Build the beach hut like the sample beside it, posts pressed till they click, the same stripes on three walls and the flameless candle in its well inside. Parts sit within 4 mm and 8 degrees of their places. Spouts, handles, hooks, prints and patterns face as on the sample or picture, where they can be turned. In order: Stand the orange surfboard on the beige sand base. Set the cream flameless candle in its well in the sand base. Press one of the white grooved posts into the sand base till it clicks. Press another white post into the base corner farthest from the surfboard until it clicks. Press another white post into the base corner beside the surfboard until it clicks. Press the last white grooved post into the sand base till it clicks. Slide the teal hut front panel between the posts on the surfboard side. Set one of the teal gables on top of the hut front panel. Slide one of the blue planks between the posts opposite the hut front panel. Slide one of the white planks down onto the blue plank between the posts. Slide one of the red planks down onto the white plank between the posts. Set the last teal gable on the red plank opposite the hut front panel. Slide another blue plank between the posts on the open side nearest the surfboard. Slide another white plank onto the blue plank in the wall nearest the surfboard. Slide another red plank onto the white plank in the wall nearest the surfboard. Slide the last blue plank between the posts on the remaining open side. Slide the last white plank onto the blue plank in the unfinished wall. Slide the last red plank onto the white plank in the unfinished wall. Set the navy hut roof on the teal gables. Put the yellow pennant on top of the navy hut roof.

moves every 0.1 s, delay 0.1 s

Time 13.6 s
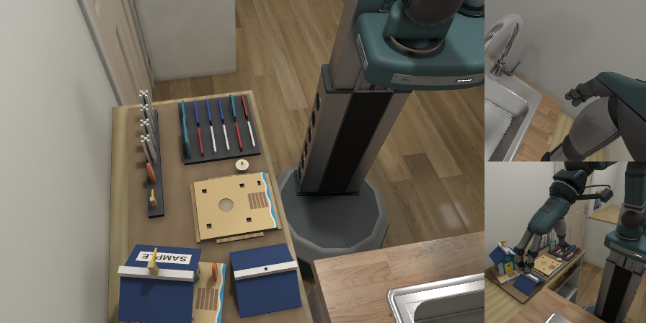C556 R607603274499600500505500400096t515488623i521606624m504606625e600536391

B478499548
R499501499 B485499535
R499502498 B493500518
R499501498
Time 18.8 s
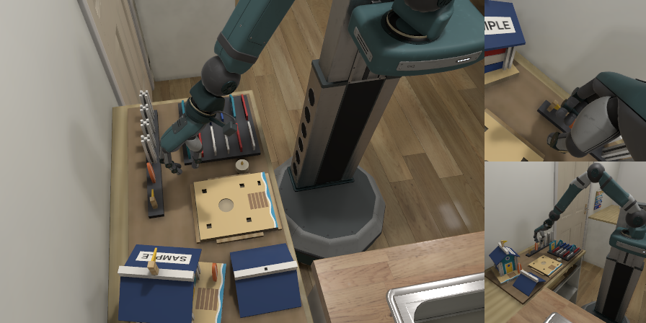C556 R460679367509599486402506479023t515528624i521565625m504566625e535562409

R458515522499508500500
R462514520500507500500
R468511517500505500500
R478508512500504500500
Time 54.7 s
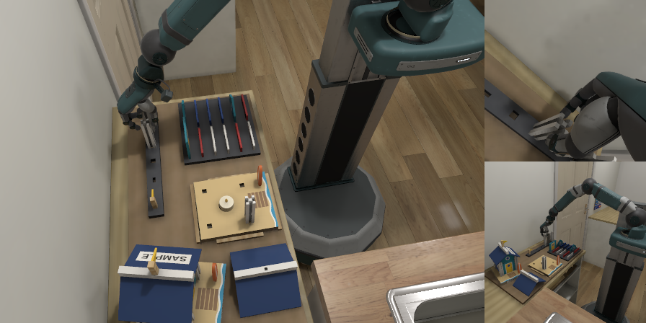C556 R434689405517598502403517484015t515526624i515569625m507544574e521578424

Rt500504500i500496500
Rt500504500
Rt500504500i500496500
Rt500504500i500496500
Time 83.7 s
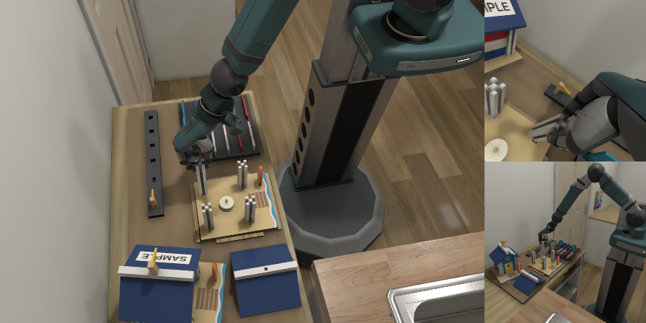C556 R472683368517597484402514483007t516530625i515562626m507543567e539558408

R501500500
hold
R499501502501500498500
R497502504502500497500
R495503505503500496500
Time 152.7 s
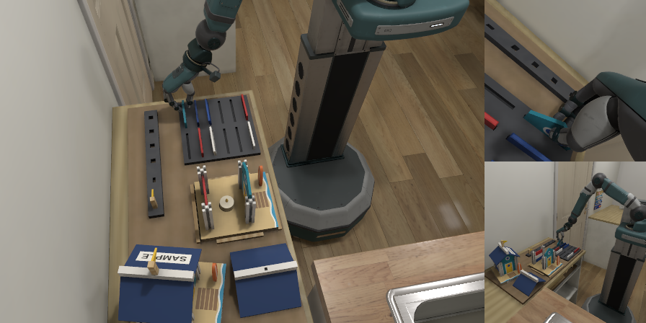C556 R455701431508600496402507484005t516536624i522555626m504556625e520570452

Rt500501499i499498499m500500499
Rt500504498i499497498m500500499
Rt500505498i499498498
Rt500505499i500500499m500499500
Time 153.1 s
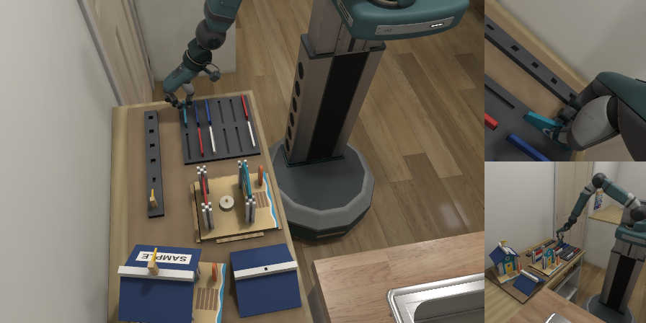C556 R455701431508600496402507484004t515534625i521551626m504554625e520570452

Ri500501499
hold
hold
R500493500
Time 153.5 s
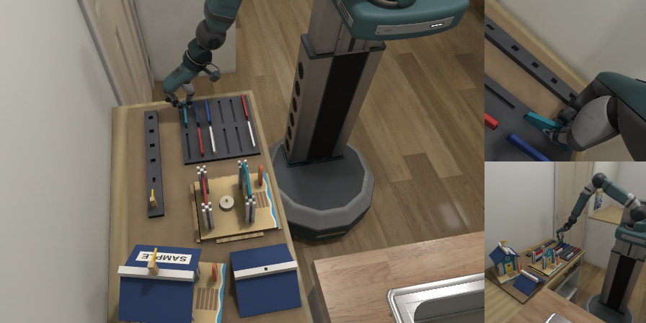C556 R455701431508600496402507484003t515534625i521551626m504553625e520570452

R500485498500500499500
R501477491500499497500
R502472483500499494500
R503468472500499491500
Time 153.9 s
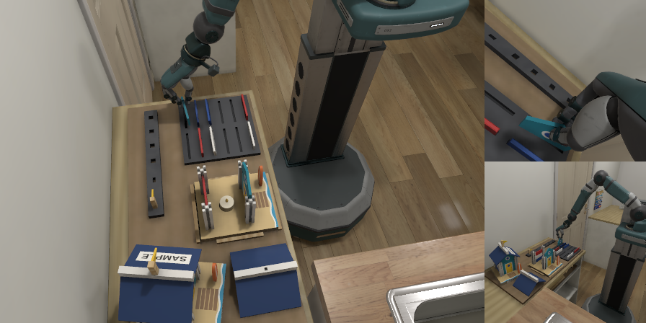C556 R456692428512599496402511483003t514534625i521551626m504554625e524564452

R504465463500499488500
R504464458501500487500
R504465457501500487500
R505467456502500487500
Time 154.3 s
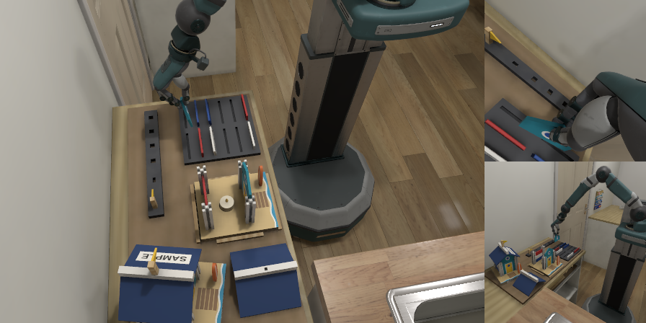C556 R458677411530595497406529483003t514535625i521551626m504554625e530559446

R505471456503500487500
R505479460504500488500
R504488465504500490500
R504496475503501493500
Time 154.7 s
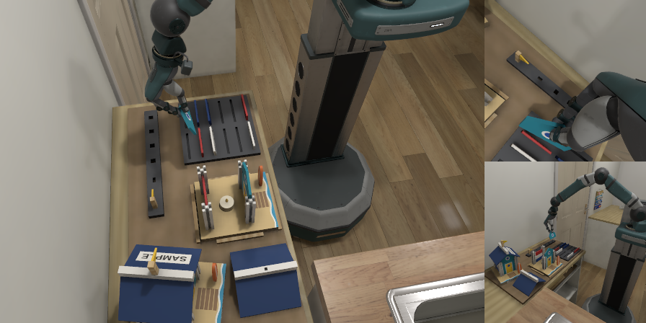C556 R460667395546589501412545485003t514535625i521551626m504554625e530564438

R503501484502501495500
R502501492
hold
R500500500t502506498i501502499
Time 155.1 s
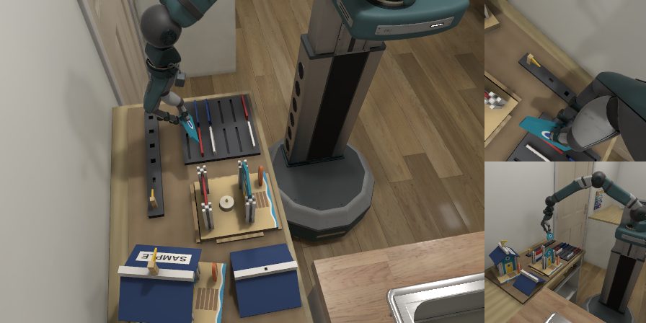C556 R461668390550587502414550486003t514535625i521551626m504554625e529567435

hold
B501500500
Rt501504499i500498499 B509500500
B523500500
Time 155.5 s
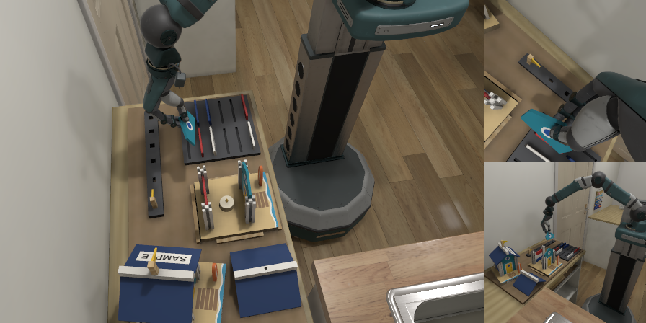C556 R461668390550587502414549486003t516537624i522555626m504554625e529567434

B538500500
B550500500
B556500500
B556500500
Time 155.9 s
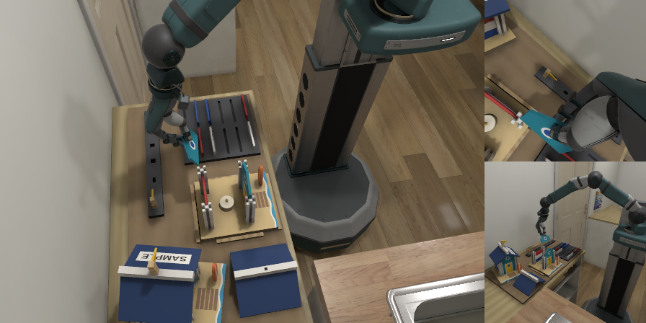C556 R465668370550587502414549486003t516537624i522555626m504554625e532567415

B549500500
B538500500
B524500500
hold
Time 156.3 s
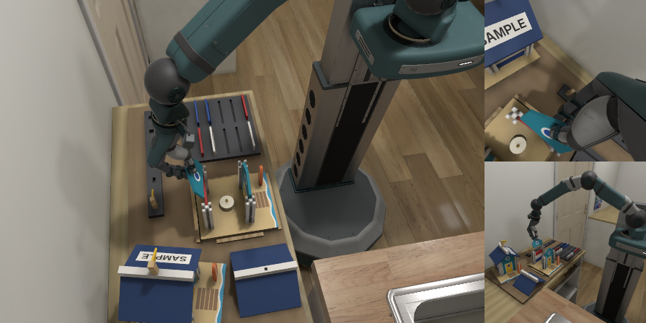C556 R468668353550587502414549486003t516537624i522555626m504554625e535567398

hold
hold
hold
hold
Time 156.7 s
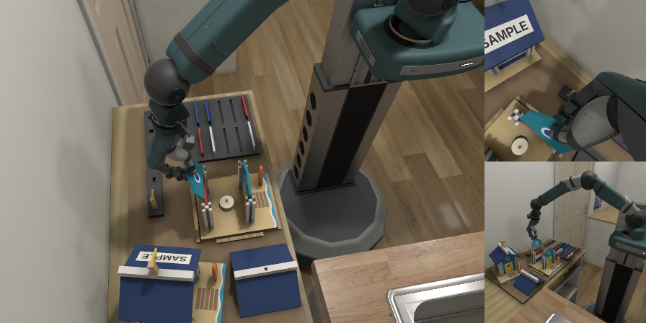C556 R468668354550587502414549486003t516537624i522555626m504554625e535567398

hold
hold
hold
hold
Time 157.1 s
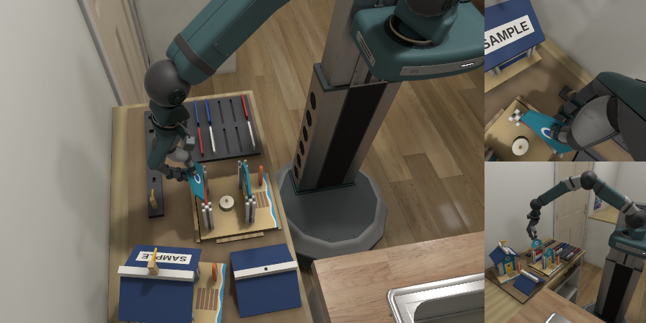C556 R468668354550587502414549486003t516537624i522555626m504554625e535567398

R498505499502498498500t500502500m500498499
R495509498503496495500
R494512497504496494500
R495511497503496495500
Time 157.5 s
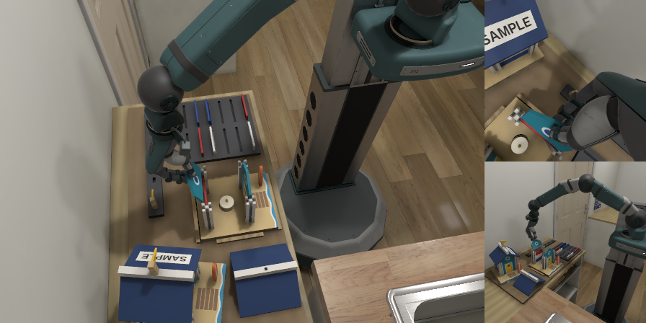C556 R466671353554584507418555484003t516536625i522554626m504554625e532574396

R499509499502497497500
R502506500
R503505500
R503505500
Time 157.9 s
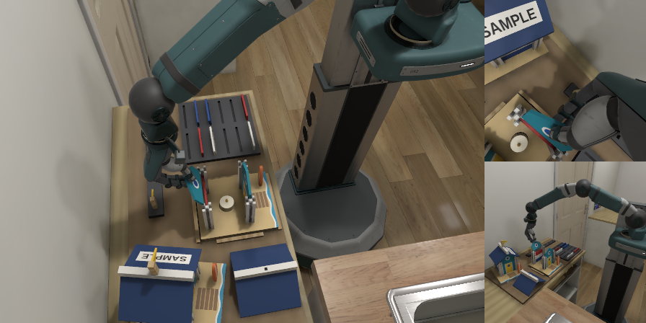C556 R466673353556582510420557483003t516536625i522554626m504554625e530578395

R504505501
R504504501
R506503501
R508502501500499500500
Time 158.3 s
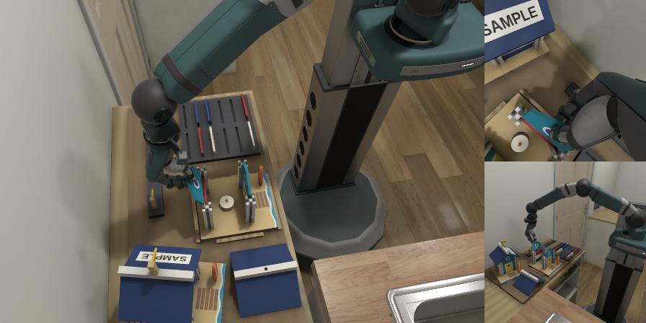C556 R467674353556582510420557483003t516536625i521553625m504553624e531577395

R509501502
R509501502t500504498m500501500
R505503501
R500504500
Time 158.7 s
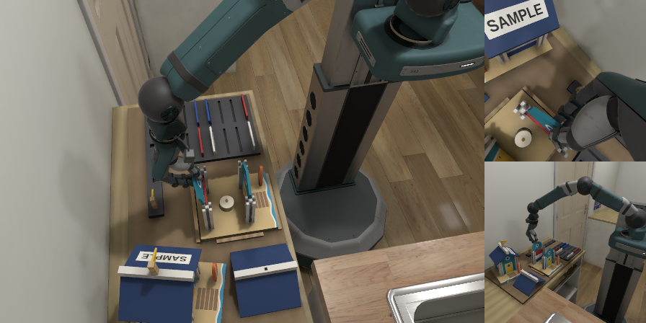C556 R470674353556582511420557482004t516534624i521553625m504553624e532574396

hold
hold
hold
R502502500
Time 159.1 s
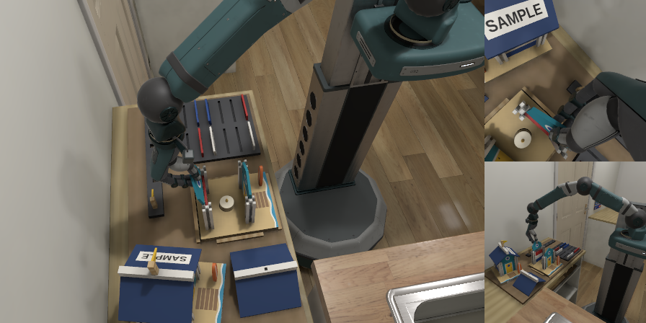C556 R469674353556582511420557482004t516534624i521552625m504554624e532575396

hold
R503502500
R504503501
R503506501
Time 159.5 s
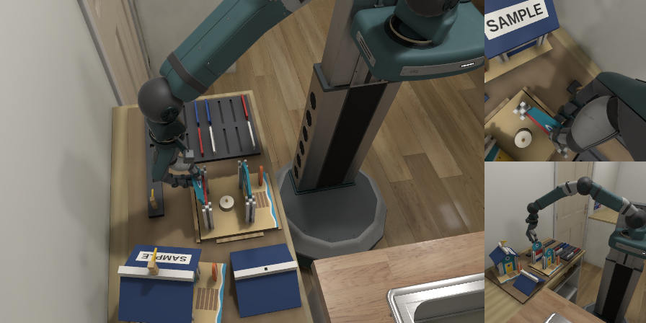C556 R470674353556582511420557482004t516534624i521552625m504554624e532575396

R501508500
R501508500
hold
hold
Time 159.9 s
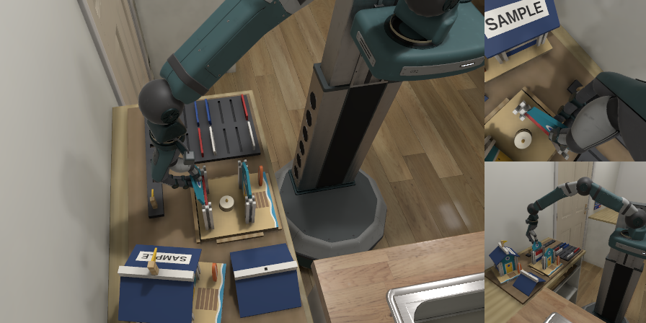C556 R469675353556582510420557482004t515534624i521552625m504554624e532575395

hold
hold
R502503500
R504503501
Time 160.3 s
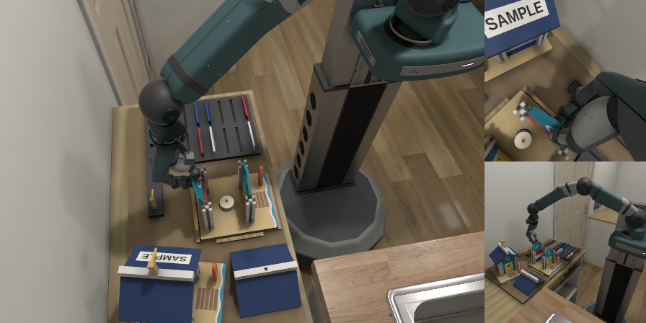C556 R469675353556582510420557482004t515534624i521552625m504554624e532575395

R505504501
R504507500
R502510500
hold
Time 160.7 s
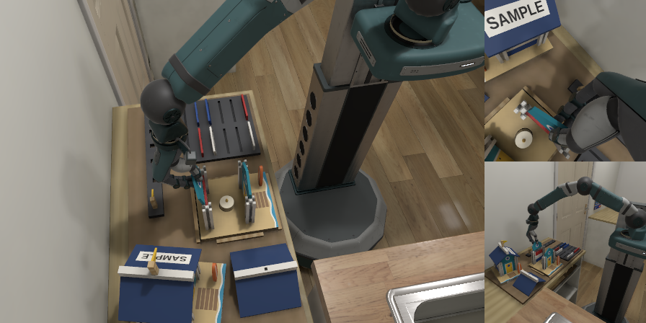C556 R470676353556582510419557482004t515534624i521552625m504554624e532576395

hold
hold
hold
R502503500
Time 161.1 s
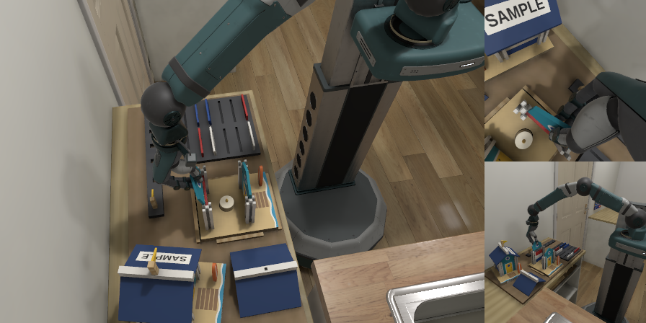C556 R470677353556582510420557482004t515534624i521552625m504554624e532576395

R503503500
R504504501
R503507501
R502509500
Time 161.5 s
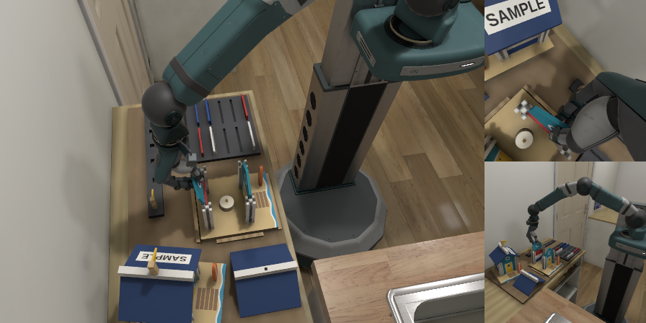C556 R470677353556582510419557482004t515534624i521552625m504554624e532576395

R502509500
hold
hold
hold
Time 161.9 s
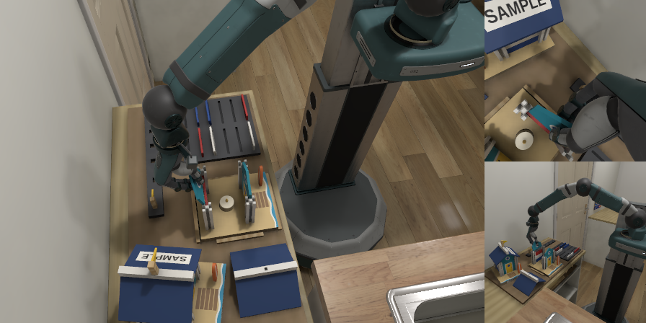C556 R470678353556582511420557482004t515534624i521552625m504554624e531577395

R501501500
R500500500
R499499500
Rt500506499i499500500
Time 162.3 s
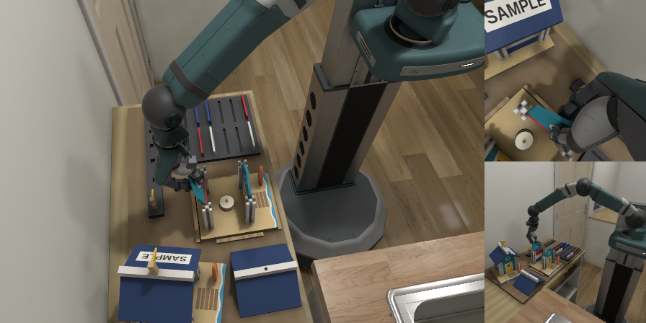C556 R470678353556582511420557482003t515536624i522553625m504554625e531577395

R499498499m500499500
hold
Rt501503499i500497499
Rm500498499
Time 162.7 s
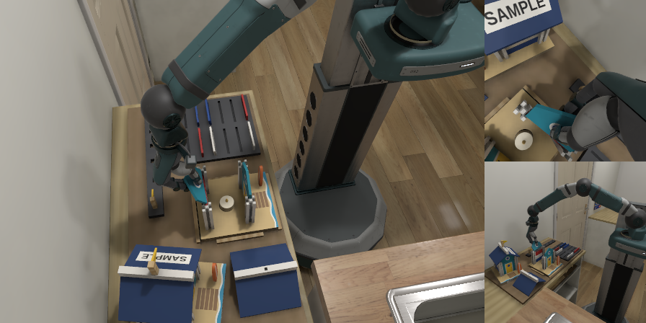C556 R470678353556582511420557482003t515537624i521555626m504555625e531577395

R501500501
R502499501497503505500
R504499502494506509500
R504501502496505507500
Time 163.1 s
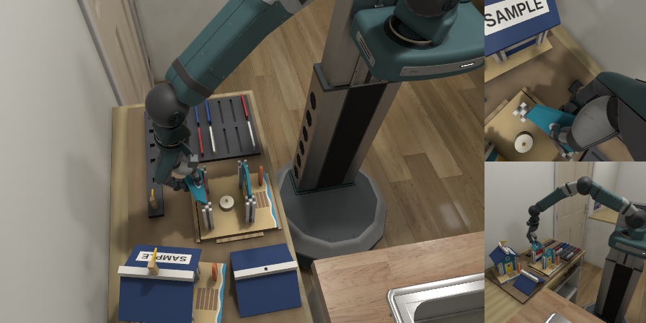C556 R471678353551586505416551484003t516537624i521554626m504554625e534572396

R502503501
R500505500500500500500
R501504500
R503501500
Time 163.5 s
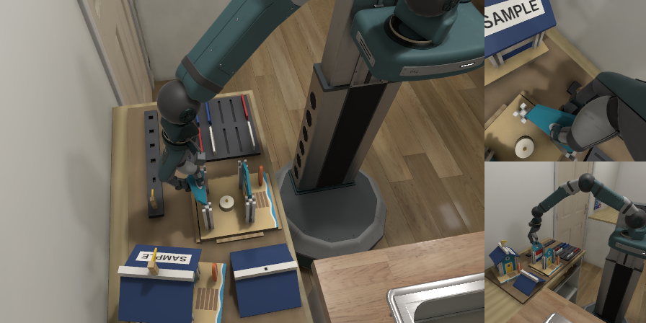C556 R471679354549587503414549484003t515536624i521554626m504554625e534571397

R504500500
R504500500
R504500500
hold
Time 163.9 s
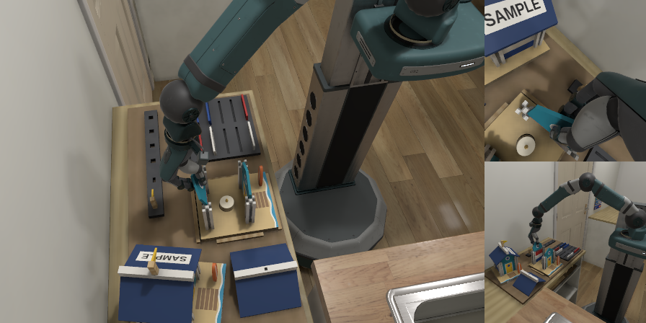C556 R472679354549587503414549484003t515536624i521554625m504554625e535570397

hold
hold
R500501501
R499500501
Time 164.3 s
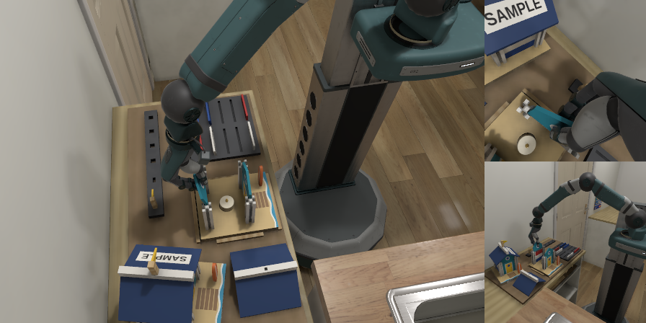C556 R472679354549587503414549484003t515536624i521554625m504554625e535569397

R500501501
R500502500
R500502500
hold
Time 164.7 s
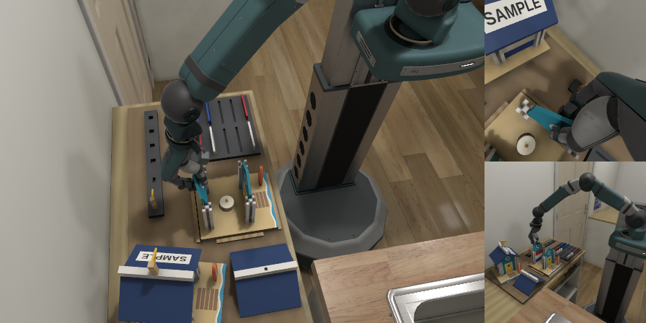C556 R472679354549587503414549484003t515536624i521553625m504554624e534570397

hold
R501501500
R501500499t500503500i500499500
Rt500501500i500499500
Rt500499500i500501500m500501500
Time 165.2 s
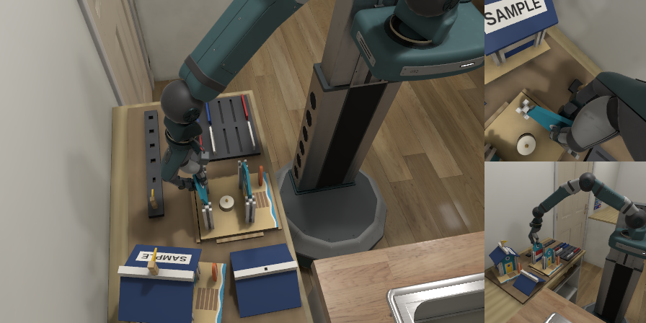C556 R472679354549587503414549484004t515535624i521553626m504554624e535570397

Rt500497500i500503500m500504500
Ri500504500
R500500500
Rt500501500i500505500m500503501
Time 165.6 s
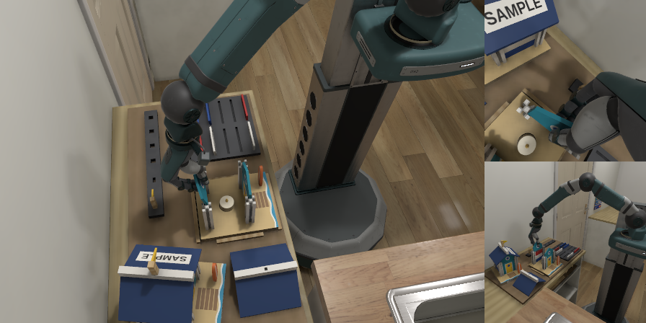C556 R473679354549587503414549484010t515532624i521557625m504557624e534570397

hold
Rt500501500m500502501
R499496500
R499493500m500501500
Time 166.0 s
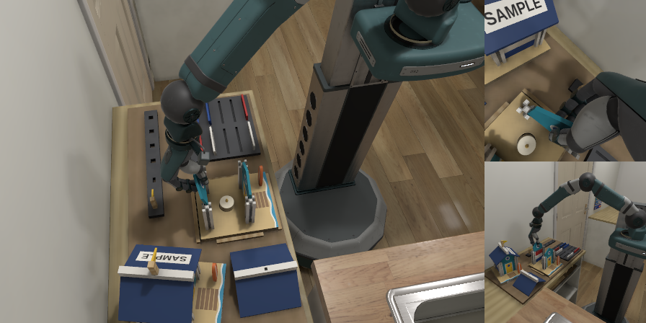C556 R472679354549587503414549484012t515533624i521560625m504560625e535570397

R497491499
R496491499
R496492499
R497494500
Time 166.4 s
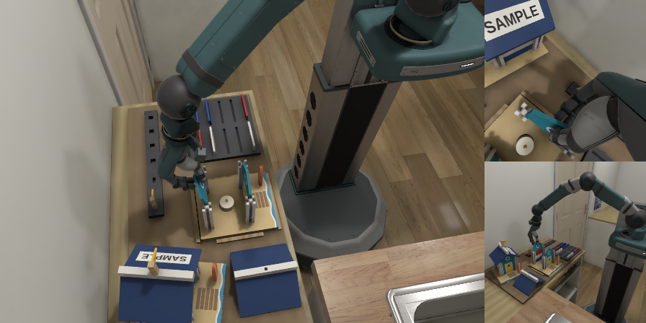C556 R471675353549587503414549484012t515533624i521560625m504560625e535569397

R498496500
hold
hold
Rt500506500i500495500m500495500
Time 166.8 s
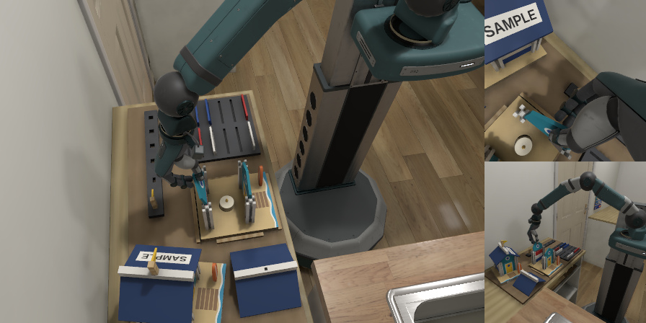C556 R470674353549587503414549484012t515533625i521560625m504560625e535569397

hold
Rt500504500i500495500m500495500
Rt500499500i500494500m500495500
Ri500495500m500495500
